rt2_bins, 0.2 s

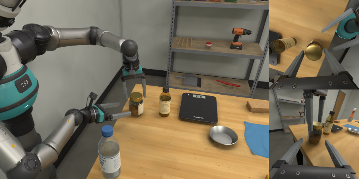R 349 228 57, 60 76 -25, 78 -62 3, 80. L 395 285 96, 11 0 -99, -92 -38 -10, 71. Camera 618 -540 659, -23 82 -53, 97 26 -1

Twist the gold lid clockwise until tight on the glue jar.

0 128 128 128 128 128 128 0 128 128 128 118 125 196 28
